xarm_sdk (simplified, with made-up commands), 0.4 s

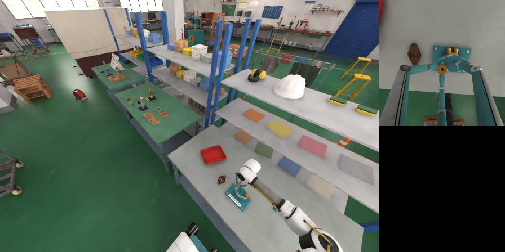R 548 46 990, 0 0 -100, -48 -88 0, 23, tips 0 -18 198, 16 9 199, -15 9 199. Base. Camera 38 53 1986, 50 50 -71, 71 -71 0
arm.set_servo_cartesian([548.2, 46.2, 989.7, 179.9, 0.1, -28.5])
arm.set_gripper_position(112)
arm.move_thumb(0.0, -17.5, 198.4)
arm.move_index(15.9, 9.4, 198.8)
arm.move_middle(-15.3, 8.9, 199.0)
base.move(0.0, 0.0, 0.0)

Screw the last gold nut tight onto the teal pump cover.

arm.set_servo_cartesian([548.3, 46.6, 984.1, 179.9, 0.0, -28.0])
arm.set_gripper_position(41)
arm.move_thumb(0.0, -8.8, 195.6)
arm.move_index(3.9, 3.2, 194.8)
arm.move_middle(-2.2, 1.2, 194.8)
